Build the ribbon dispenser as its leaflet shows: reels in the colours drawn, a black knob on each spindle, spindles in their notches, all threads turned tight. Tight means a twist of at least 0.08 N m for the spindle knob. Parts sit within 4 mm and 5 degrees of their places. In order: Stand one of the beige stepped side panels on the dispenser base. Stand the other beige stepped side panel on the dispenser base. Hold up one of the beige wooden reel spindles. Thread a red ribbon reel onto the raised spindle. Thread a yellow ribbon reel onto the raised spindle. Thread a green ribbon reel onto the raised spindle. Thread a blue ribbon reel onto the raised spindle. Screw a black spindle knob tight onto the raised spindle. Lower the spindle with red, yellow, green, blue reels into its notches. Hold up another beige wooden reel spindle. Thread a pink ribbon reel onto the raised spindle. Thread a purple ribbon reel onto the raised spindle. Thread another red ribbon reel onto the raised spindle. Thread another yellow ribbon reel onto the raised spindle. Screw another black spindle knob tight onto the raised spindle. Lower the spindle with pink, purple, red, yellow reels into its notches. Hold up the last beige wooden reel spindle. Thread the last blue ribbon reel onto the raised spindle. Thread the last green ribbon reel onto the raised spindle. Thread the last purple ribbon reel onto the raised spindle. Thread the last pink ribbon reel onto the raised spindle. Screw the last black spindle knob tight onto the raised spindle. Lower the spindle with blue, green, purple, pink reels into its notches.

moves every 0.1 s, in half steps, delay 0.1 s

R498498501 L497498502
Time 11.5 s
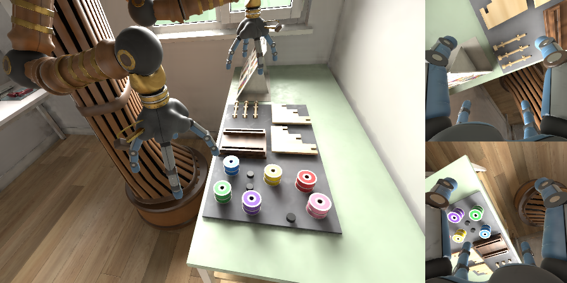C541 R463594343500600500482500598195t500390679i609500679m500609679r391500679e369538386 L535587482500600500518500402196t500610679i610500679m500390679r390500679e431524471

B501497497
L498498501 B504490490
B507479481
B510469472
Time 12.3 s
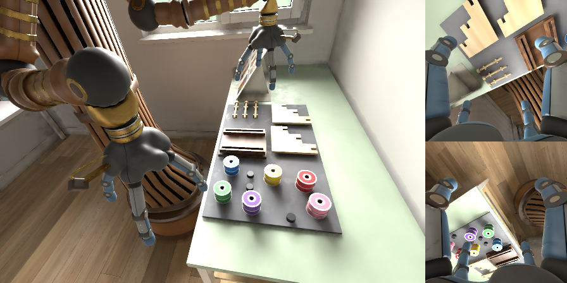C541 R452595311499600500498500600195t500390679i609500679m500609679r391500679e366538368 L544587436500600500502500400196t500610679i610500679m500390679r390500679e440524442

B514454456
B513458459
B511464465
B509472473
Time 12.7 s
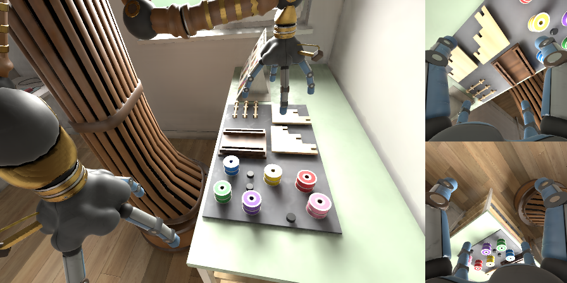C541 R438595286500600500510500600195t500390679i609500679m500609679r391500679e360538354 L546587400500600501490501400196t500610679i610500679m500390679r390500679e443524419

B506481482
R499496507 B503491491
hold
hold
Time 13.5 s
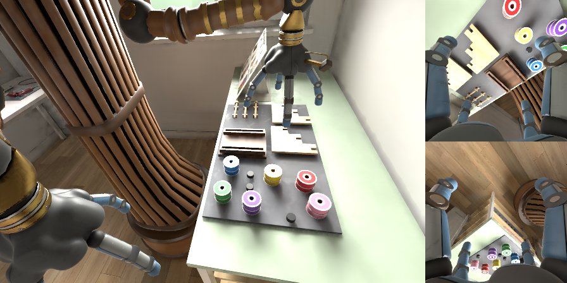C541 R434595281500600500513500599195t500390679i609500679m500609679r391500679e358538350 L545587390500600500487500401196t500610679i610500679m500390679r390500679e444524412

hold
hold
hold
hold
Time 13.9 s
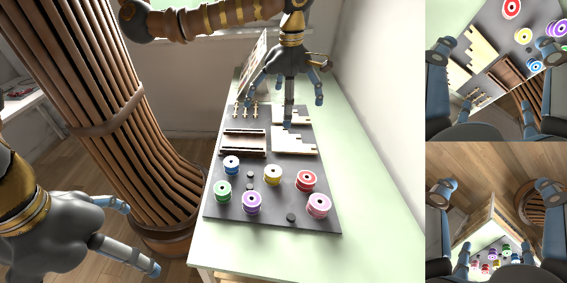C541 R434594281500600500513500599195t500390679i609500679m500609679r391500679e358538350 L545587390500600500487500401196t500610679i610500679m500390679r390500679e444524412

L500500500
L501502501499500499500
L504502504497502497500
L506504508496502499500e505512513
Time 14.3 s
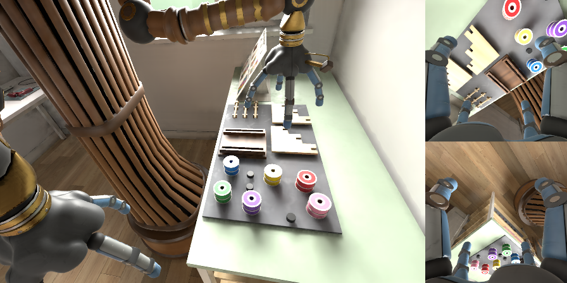C541 R434595280500600500513500599195t500390679i609500679m500609679r391500679e358538350 L546588390501600499486499401196t500610679i610500679m500390679r390500679e444524413

L509506508494502497500e508514515
L512508511494504497500e506514517
L512506508493504496500e505516518
L513508509493504496500e505518521
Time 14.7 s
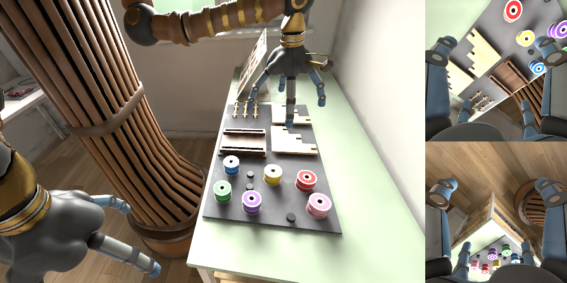C541 R434594281500600500513500599195t500390679i609500679m500609679r391500679e358538350 L549590392502600495484496401196t500610679i610500679m500390679r390500679e445528417

L513510512491506495500e505520524
L515512514490506493500e504522528
L516512515490506493500e507526531
L516512515490506493500e507526534
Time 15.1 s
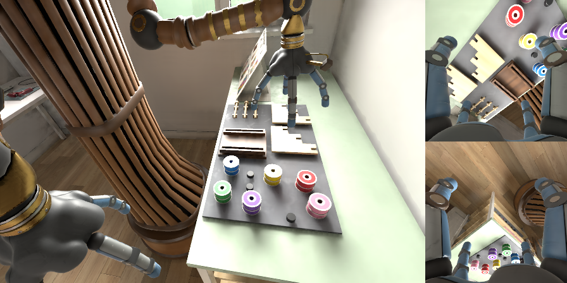C541 R434595281500600500513500599195t500390679i609500679m500609679r391500679e358538350 L552592394506599489479490403196t500610679i610500679m500390679r390500679e447533423

L516512515490508493500e508526538
L516512515487508493500e507526542
L515512516486510492500e506528544
L515510519486510492500e506530546
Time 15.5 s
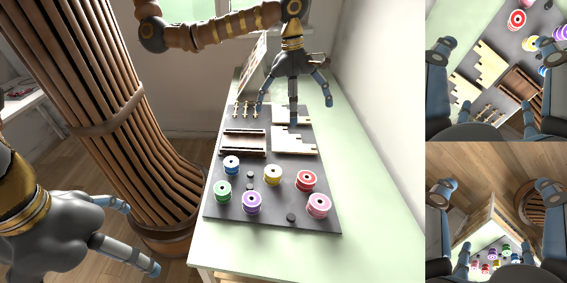C541 R434595281500600500513500599195t500390679i609500679m500609679r391500679e358538350 L557595396510597480472483406196t500610679i610500679m500390679r390500679e448539432

L512510519486510492500e505530551
L509510519486512492500e502530554
L508510521486514492500e502530557
L504508523486514492500e501528561
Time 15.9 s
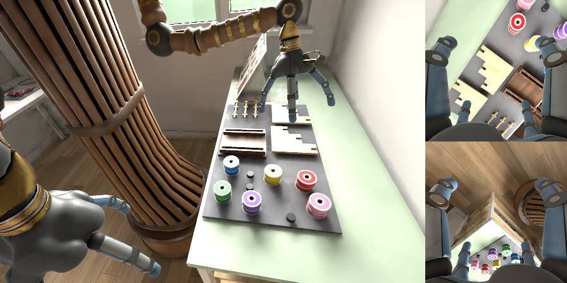C541 R434595281500600500513500599195t500390679i609500679m500609679r391500679e358538350 L559598400514594469462476411196t500610679i610500679m500390679r390500679e449545444

L501508523484514491500e498526564
L497506524484516491500e497526565
L492506526484516493500e497526568
L487504526484518493500e495522569
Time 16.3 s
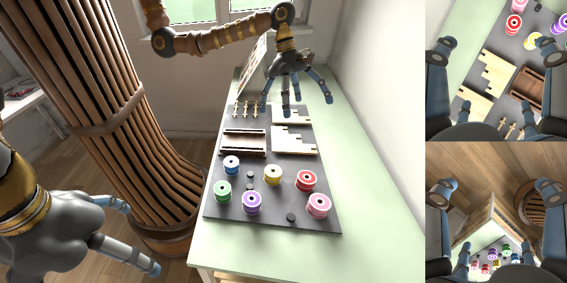C541 R434595281500600500513500599195t500390679i609500679m500609679r391500679e358538350 L559599404515589458450470419196t500610679i610500679m500390679r390500679e448551458

L483504527484518493500e491520571
L478502526484518493500e490518573
L473502526484520493500e488516574
L468500528484520493500
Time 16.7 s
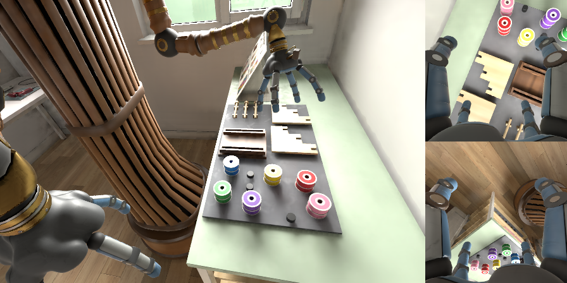C541 R434594281500600500513500599195t500390679i609500679m500609679r391500679e358538350 L554600409513584447438465430196t500610679i610500679m500390679r390500679e446555474

L463500528484520493500
L457498528483520495500
L453496530484520496500
L449496531483520498500e478502573
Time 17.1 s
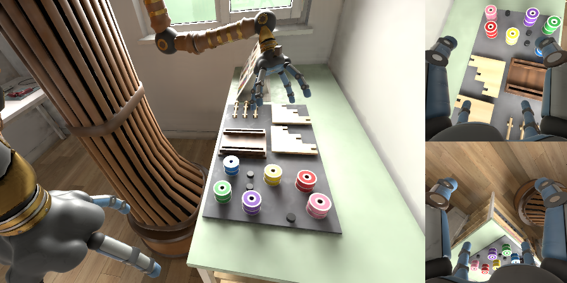C541 R434594281500600500513500599195t500390679i609500679m500609679r391500679e358538350 L545599414508577436427461444196t500610679i610500679m500390679r390500679e442557492

L444494530482520499500
L440492532482518499500
L439490530482518499500
L436488533480518501500
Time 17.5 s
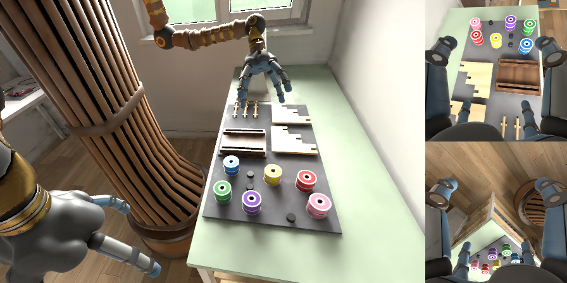C541 R434594281500600500513500599195t500390679i609500679m500609679r391500679e359538350 L532597420499568427419456460196t500610679i610500679m500390679r390500679e436556509

L435486532482516502500
L432484532482516502500
L432480532480514504500e468482563
L432478532479512505500e470478565
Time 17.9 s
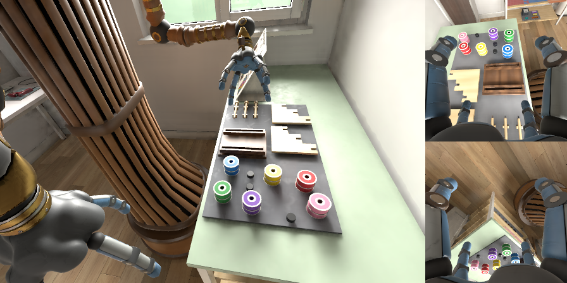C541 R434594281500600500513500599195t500390679i609500679m500609679r391500679e359538350 L517593427490557419416451476196t500610679i610500679m500390679r390500679e429552524

L433476533480512506500e468476561
L433474533480510506500e467476556
L435472532480508506500e466476553
L437472532480508506500e468474552
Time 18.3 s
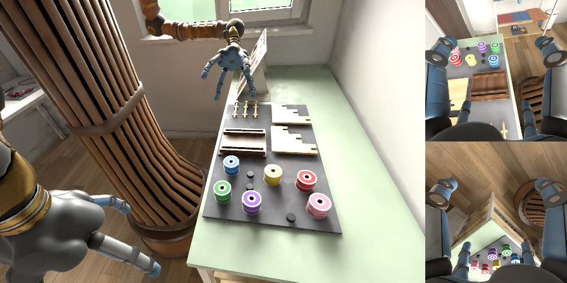C541 R434594281500600500513500599195t500390679i609500679m500609679r391500679e359538350 L503587433483545413417445488196t500610679i610500679m500390679r390500679e421547538

L440468529480506506500e469472548
L444468530482504508500e469470545
L447468530482504508500e469470542
L450468527482502508500e472470539
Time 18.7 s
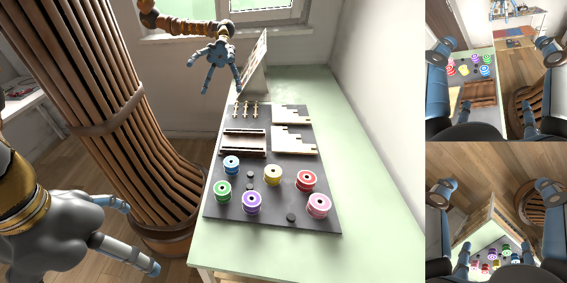C541 R434594281500600500513500599195t500390679i609500679m500609679r391500679e359538350 L490579439478532408420440498196t500610679i610500679m500390679r390500679e413540549

L454468526483502509500e472470536
L457468526483500509500e474470533
L461468524485500508500e473470532
L465470522486498506500e474472528
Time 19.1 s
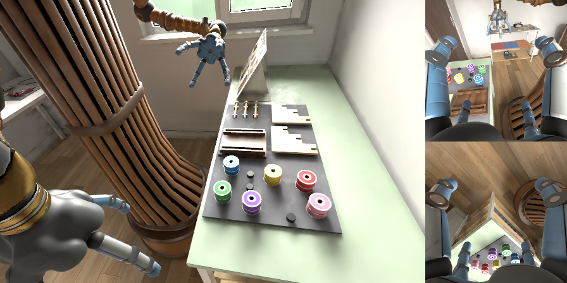C541 R434594281500600500513500599195t500390679i609500679m500609679r391500679e359538350 L481572445477520405423436505196t500610679i610500679m500390679r390500679e406533557

L470470521488498507500e477472525
L471472519488498508500e478474523
R500500500 L474474519488498508500e480476522
L478476518489498506500e481478518
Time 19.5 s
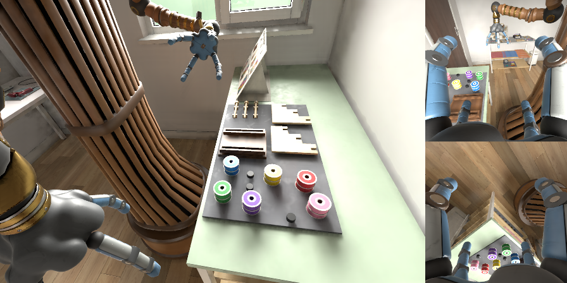C541 R434594281500600500513500599195t500390679i609500679m500609679r391500679e359538350 L474565449478510403427433509196t500610679i610500679m500390679r390500679e401527562

L481478515490498505500e484478515
L485480513492496506500e485480513
L486482512493496504500e486484512
L488486510494498503500e488486510
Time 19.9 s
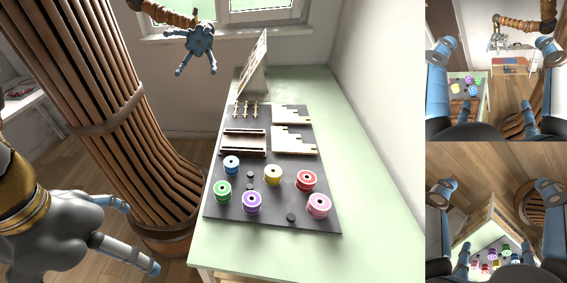C541 R434594281500600500513500599195t500390679i609500679m500609679r391500679e359538350 L471560452481504402429431511196t500610679i610500679m500390679r390500679e397522565

L490488507494498503500e492488509
L493490507494498503500
L495492506
L497494503499500501500
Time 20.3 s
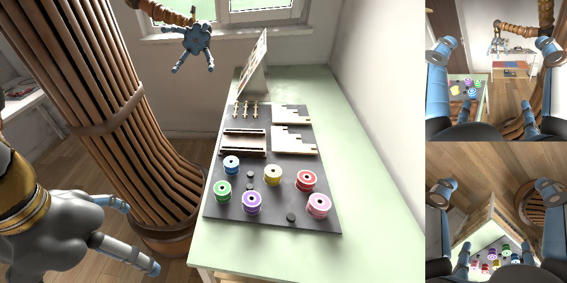C541 R434594281500600500513500599195t500390679i609500679m500609679r391500679e359538350 L469558454482501402430430512196t500610679i610500679m500390679r390500679e395520566

hold
hold
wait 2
R503500503
R504504507501500499500 L499500501
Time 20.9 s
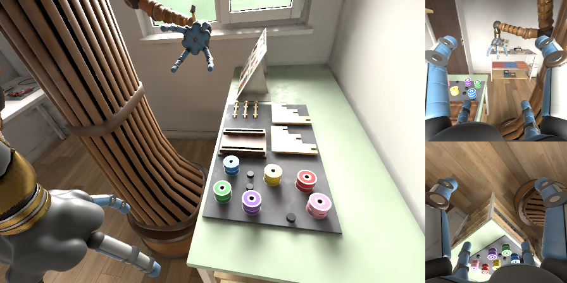C541 R434594281500600500513500599195t500390679i609500679m500609679r391500679e359538350 L469558454482500402430429513196t500610679i610500679m500390679r390500679e395520566

R508506512
R512508517504500498500
R516510521506500497500
R521514525506500497500e513510512
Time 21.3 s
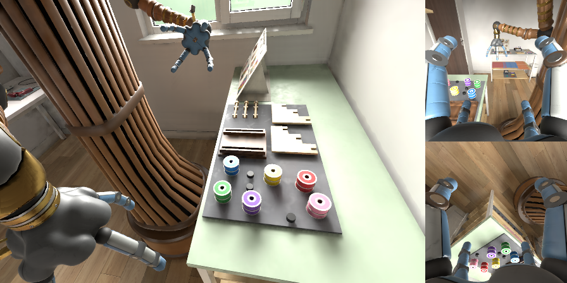C541 R437596285501600503513497599195t500390679i609500679m500609679r391500679e360539351 L469558454482500402430429513196t500610679i610500679m500390679r390500679e395520567

R526516530507500496500e518514516
R530516536507502496500e518514516
R531516540510500495500e516512515
R535516544511500494500e519512518
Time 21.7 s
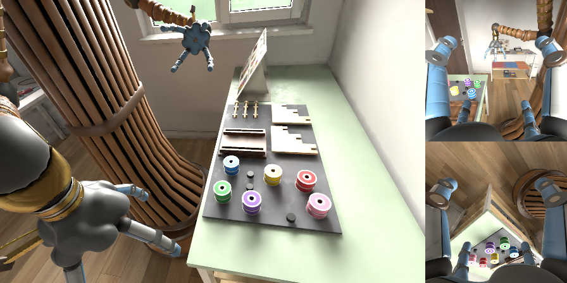C541 R444600292505600508513491599195t500390679i609500679m500609679r391500679e363542355 L469558454482500402430429513196t500610679i610500679m500390679r390500679e395520567

R538518547511500494500e522514520
R544518549511500494500e522516520
R549516554512500492500e526518522
R552516559512498492500e528518523
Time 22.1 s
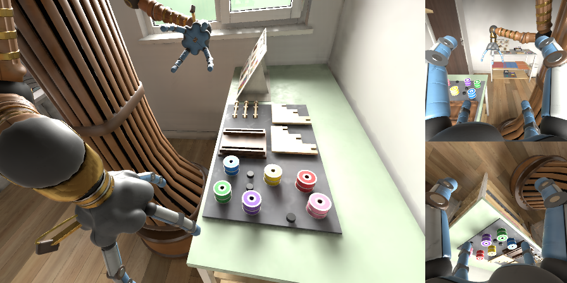C541 R453604304510598517513482598195t500390679i609500679m500609679r391500679e368545359 L469558454482500402430429513196t500610679i610500679m500390679r390500679e395520567

R556514560514498491500e530516523
R559510563514498491500e532516524
R562508563514498491500e536518526
R565506566515498490500e538518524
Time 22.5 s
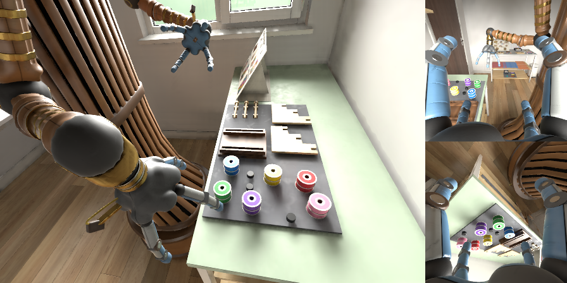C541 R467607318516595526510472595195t500390679i609500679m500609679r391500679e375549365 L469558454482500402430429513196t500610679i610500679m500390679r390500679e395520567

R570502568515498490500e542516523
R572496567515496490500e545516523
R574492567515496490500e546516521
R580488567514496488500e549516518
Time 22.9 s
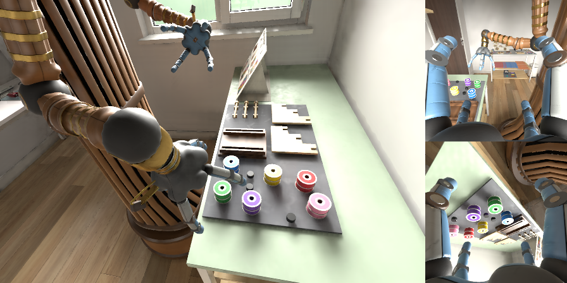C541 R483606334522590537505461592195t500390679i609500679m500609679r391500679e385553370 L469558454482500402430429513196t500610679i610500679m500390679r390500679e395520567

R581482565515496487500e550514517
R583476564515494487500e554512515
R584470562512494487500e554510512
R585464558512494487500e555510508
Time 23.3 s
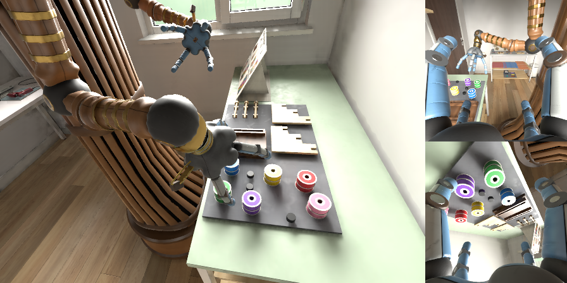C541 R502601349529584547497452588195t500390679i609500679m500609679r391500679e397555373 L469558454482500402430429513196t500610679i610500679m500390679r390500679e395520567

R584460554512494487500e558510505
R582458552511492485500e558508502
R581454551509492487500e558504499
R579450547508492488500e558502494
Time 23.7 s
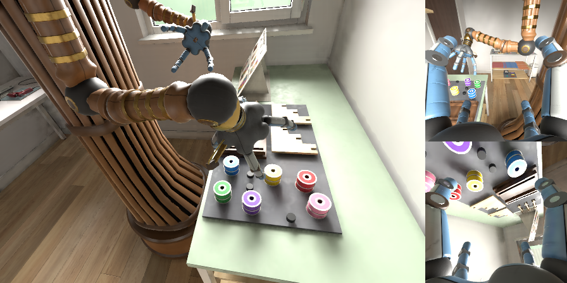C541 R521591361533577555488446583195t500390679i609500679m500609679r391500679e410557373 L469558454482500402430429513196t500610679i610500679m500390679r390500679e395520567

R576446541507490487500e558502488
R571444539507490487500e556500487
R566444535504490487500e555498483
R562444530502490489500
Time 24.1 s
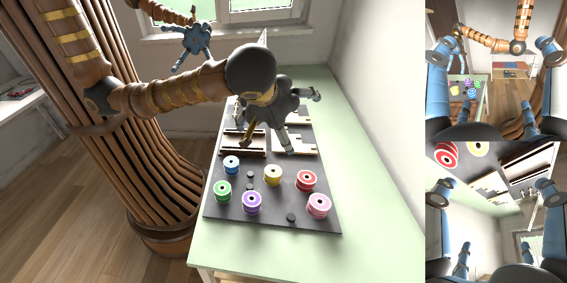C541 R538579370535572561476444580195t500390679i609500679m500609679r391500679e423557370 L469558454482500402430429513196t500610679i610500679m500390679r390500679e395520567

R557446526501490490500
R552450521500490492500e550494467
R544454517498490493500e547492462
R546452513496488493500e548488452
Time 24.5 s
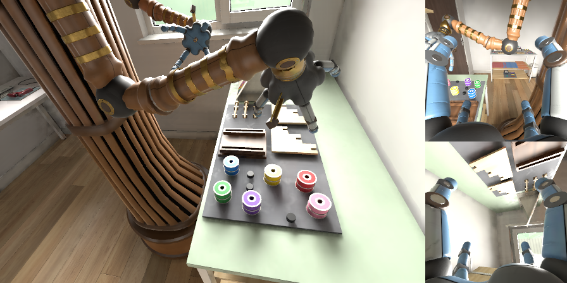C541 R550569375534570563467446578195t500390679i609500679m500609679r391500679e434556363 L469558454482500402430429513196t500610679i610500679m500390679r390500679e395520567

R537460507494488495500e542486452
R526470505494488497500e535486454
R520476499493490499500e531486449
R515482495490490499500e527484448
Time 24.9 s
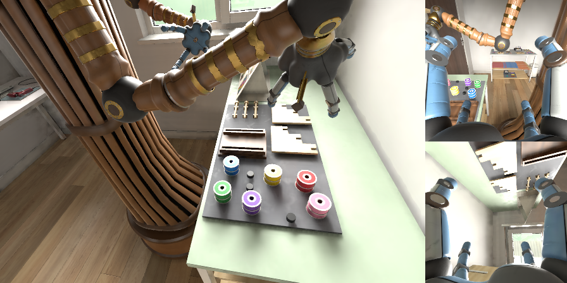C541 R557562377530573562459451577195t500390679i609500679m500609679r391500679e443552352 L469558454482500402430429513196t500610679i610500679m500390679r390500679e395520567

R508490491490490502500e522482444
R502496489489492503500e519480441
R498500485487492505500e516478439
R495502487488494508500e516474436
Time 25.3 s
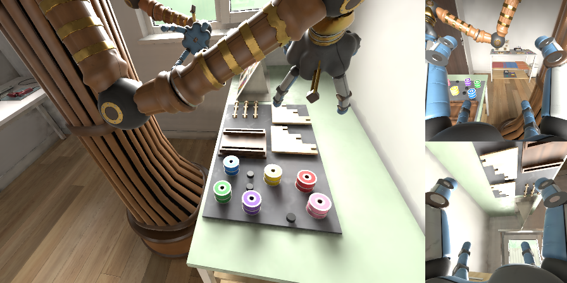C541 R558561374524579557455457578195t500390679i609500679m500609679r391500679e447548340 L469558454482500402430429513196t500610679i610500679m500390679r390500679e395520567

R497500492486496509500e516470433
R496496499485498508500e517466431
R496492507488502507500e519464433
R498490514489506506500e522464438
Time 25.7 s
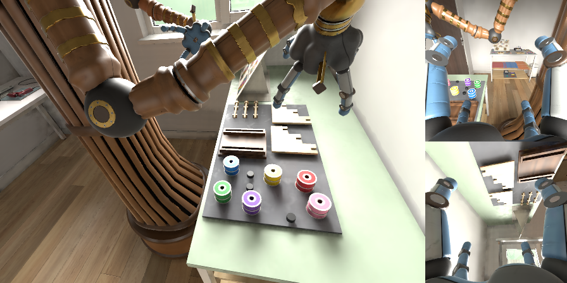C541 R558561374518586548457463582195t500390679i609500679m500609679r391500679e450541325 L469558454482500402430429513196t500610679i610500679m500390679r390500679e395520567

R498488520487506505500e525460444
R494488524489506506500e525458447
R491490527490508505500e528456450
R488492530490508505500e525456452
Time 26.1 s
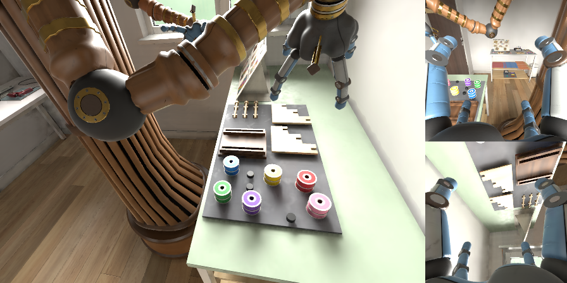C541 R557560379517591538464470588195t500390679i609500679m500609679r391500679e455532313 L469558454482500402430429513196t500610679i610500679m500390679r390500679e395520567

R485494530492508503500e527454457
R480498528493508504500e525454458
R475502523493510504500e524454460
R475504521493510504500e524454462
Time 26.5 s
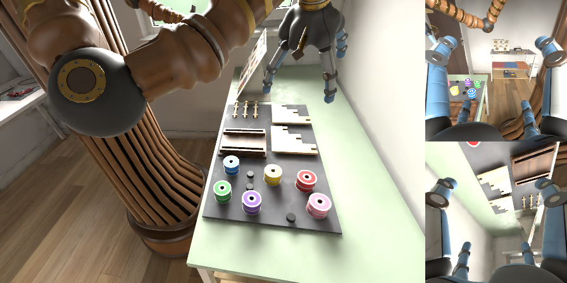C541 R553560385517594531471475592195t500390679i609500679m500609679r391500679e461522304 L469558454482500402430429513196t500610679i610500679m500390679r390500679e395520567

R472508518495508506500e524454465
R468510514495508506500e523452467
R466512510495510506500e520452470
R465514505493510507500e520452472
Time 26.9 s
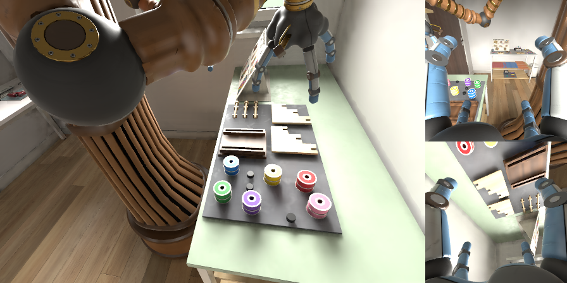C541 R547562388515596524480479596195t500390679i609500679m500609679r391500679e466512296 L469558454482500402430429513196t500610679i610500679m500390679r390500679e395520567

R462516503493510507500e520454475
R462518500493510507500e518454475
R463518496495510506500e518454478
R462518491493510507500e518454478
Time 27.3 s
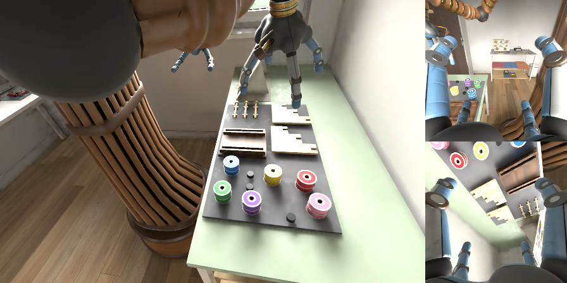C541 R539567388512598518489483598195t500390679i609500679m500609679r391500679e469502291 L469558454482500402430429513196t500610679i610500679m500390679r390500679e395519567

R460516490493510507500e515456478
R463516487495510506500e514458483
R464516486495510506500e512460484
R463516484493508507500e512462487
